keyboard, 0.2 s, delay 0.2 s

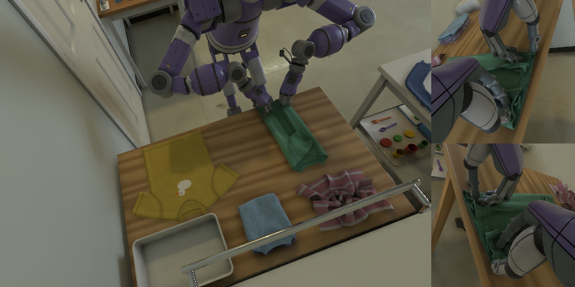R 103 855 658, 1 100 -1, 89 -1 -45, 18, tips 15 30 124, 21 64 125, 4 64 125, -12 63 122. L 209 856 697, 0 100 0, 45 0 89, 1, tips 17 -44 120, 21 -58 123, 4 -62 124, -12 -62 122. Base. Camera 872, -10 86 50, 99 11 0

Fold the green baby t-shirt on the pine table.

R> d1 s1 x18 thumb 1 2 -1 index 0 -1 -1 middle 0 -2 0 L> f1 x1 thumb 0 -2 0 index 0 1 -1 middle 0 2 0 ring 0 1 0
